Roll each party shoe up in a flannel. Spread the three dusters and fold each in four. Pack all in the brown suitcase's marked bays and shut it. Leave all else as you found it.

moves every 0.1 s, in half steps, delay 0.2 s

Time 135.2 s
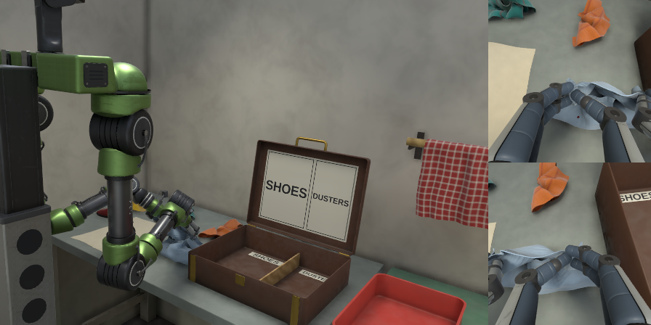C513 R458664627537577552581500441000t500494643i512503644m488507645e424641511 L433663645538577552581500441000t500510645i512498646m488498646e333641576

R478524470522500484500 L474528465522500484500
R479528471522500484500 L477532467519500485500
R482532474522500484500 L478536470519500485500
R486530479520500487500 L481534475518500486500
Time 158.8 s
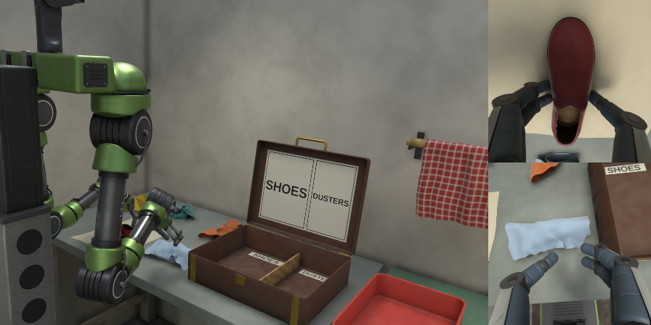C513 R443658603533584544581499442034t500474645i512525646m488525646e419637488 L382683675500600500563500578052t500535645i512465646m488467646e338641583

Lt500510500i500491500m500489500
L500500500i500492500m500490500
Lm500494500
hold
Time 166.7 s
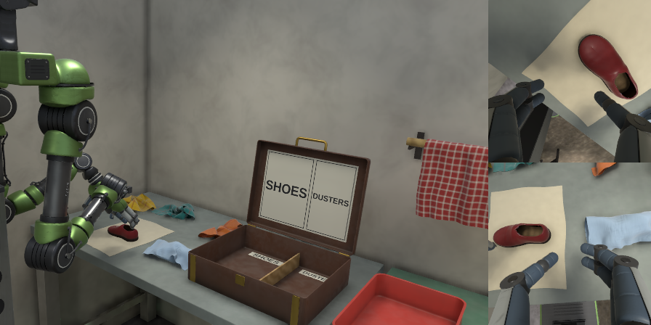C513 R396658638533584544581499441034t500474645i512525646m488525646e371637523 L359664667499600500600501506075t500547645i512454646m488454647e285641610

L523498480 B500512500
L522498482 B500511500
L522498482 B500511500
L522498482 B500511500
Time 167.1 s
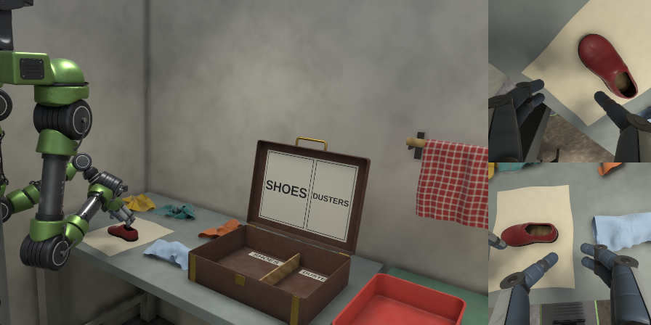C513 R391658641533584544581499441034t500474645i512525646m488525646e367637527 L359664667499600500600501506075t500547645i512454646m488454647e281641614

L518500483 B500510500
L515500487 B500509500
L515500487 B500508500
L515498487 B500507500
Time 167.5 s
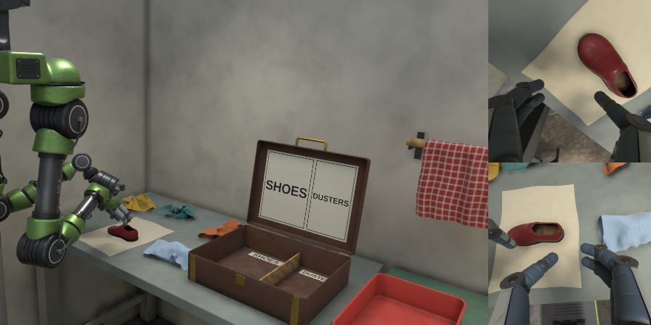C513 R387658644533584544581499441034t500474645i512525646m488525646e363637529 L359664667499600500600501506075t500547645i512454646m488454647e278641618

L511498489 B501506500
L510498490 B501505500
L509500492 B500504500
L508500493 B500504500
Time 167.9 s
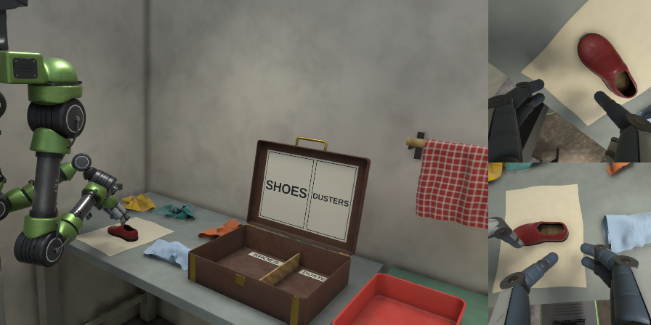C513 R385658646533584544581499441034t500474645i512525646m488525646e360637531 L359664667499600500600501506075t500547645i512454646m488454647e277641620

hold
L501498496 B500502500
L502498497
hold
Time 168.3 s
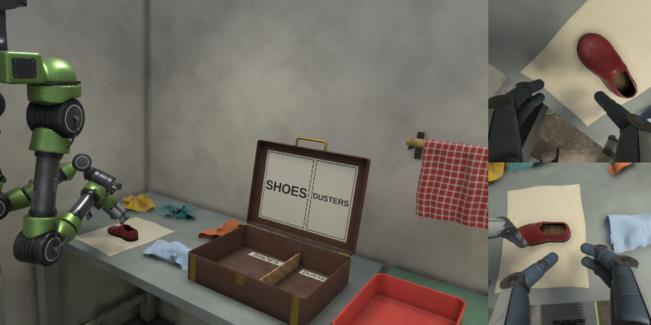C513 R384658647533584544581499441034t500474645i512525646m488525646e359637532 L360664667499600500600501506075t500547645i512454646m488454647e276641622

hold
hold
hold
R496502495496500502500 L494502498500506500500t500494500i500505500m500505500
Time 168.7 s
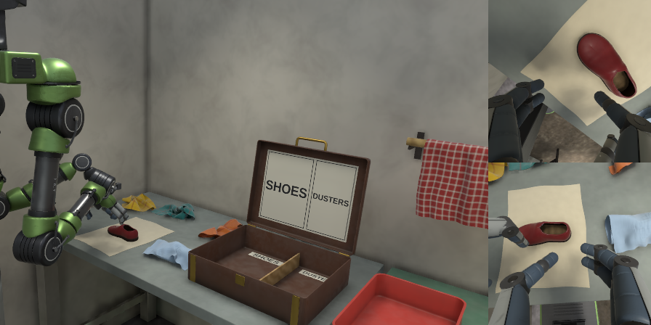C513 R383658647533584544581499441034t500474645i512525646m488525646e359637532 L360664667499600500600501506075t500547645i512454646m488454647e276641622

R496506492492500507500 L488504496500512500500t500487500i500512500m500512500
R493512487487500510500 L479508494500520500500i500512500m500512500
R491518485482500514500 L473510492500526500500t500488500i500512500m500512500
R488520483479500514500 L469512491500530500500t500489500i500512500m500512500
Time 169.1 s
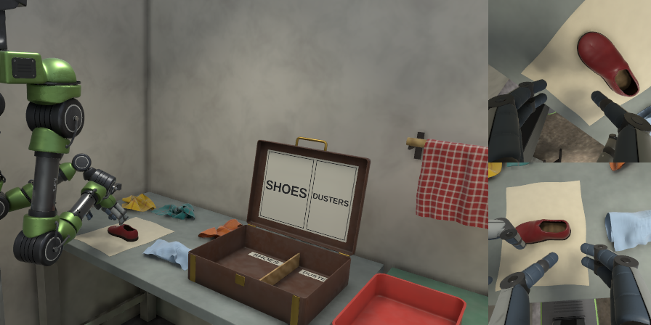C513 R383659646531585542581499441034t500474645i512525646m488525646e359637533 L359664666499600500600501502062t500539645i512460646m488461647e275641622

R489520481478500516500 L467514490500532500500t500498500i500502500m500502500
R490522480477500517500 L467514490500532500500t500494499i500505499m500505499
R489522481477500517500 L469512488500532500500t500500501i500501500m500501500
R489522481478500516500 L469512488500532500500t500495499i500504499m500504499
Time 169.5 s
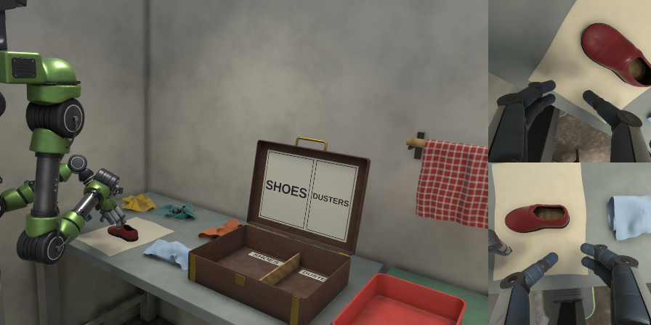C513 R381663643523592531581499442034t500474645i512525646m488525646e359638537 L354666665500600500599501484042t500529645i512470647m488471647e272641619

R489522481478500516500 L469512491498532499500t500498501i500502501m500502501
R489522481479500517500 L469514491498532499500t500497500i500501500m500502500
R489522481478500518500 L469514491500534500500t500494499i500504500m500505500
R489522481478500516500 L470514490500534500500t500499500i500501500m500501500
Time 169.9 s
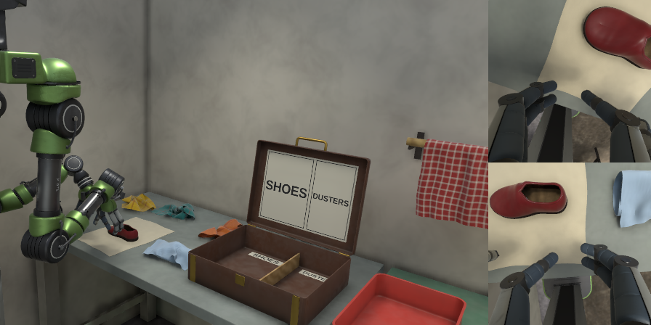C513 R379667640514597518581499442034t500474645i512525646m488525646e360639541 L348669663500600500594500465036t500526645i512473646m488473646e270641617

R492520481478502516500 L470512490500532500500t500502500i500501500m500501500
R492518484482500514500 L475510490500526500500
R494514488486500512500 L479508494500520500500
L486504495
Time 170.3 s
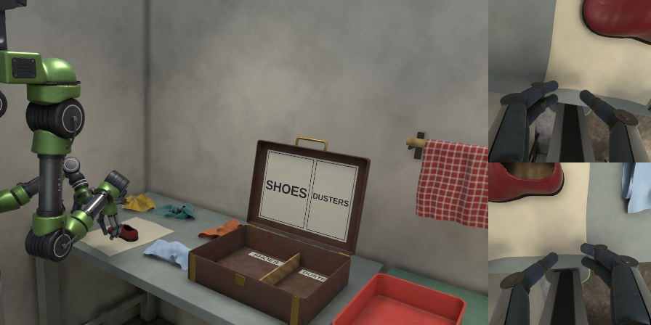C513 R378671636504600505581500441034t500474645i512525646m488525646e361640545 L343671662500600500585500447033t500525645i512475646m488475646e268640615

L492502497499506502500
hold
hold
hold
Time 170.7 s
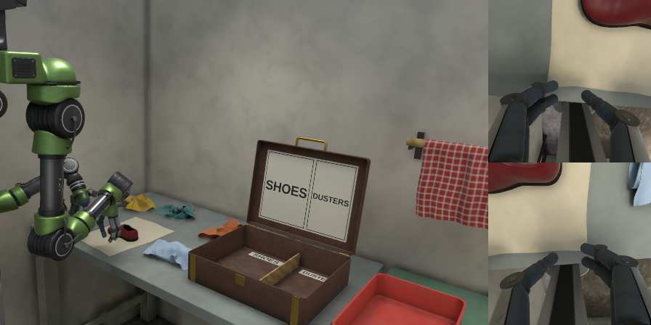C513 R377672635500600500581500441034t500474645i512525646m488525646e362640547 L341672661500600500581500441034t500526645i512475646m488475646e267640614

R497504498 L498504499
R496512495 L496512499
R493522492 L493522499
R493528492 L491528498
R491534493 L490532497
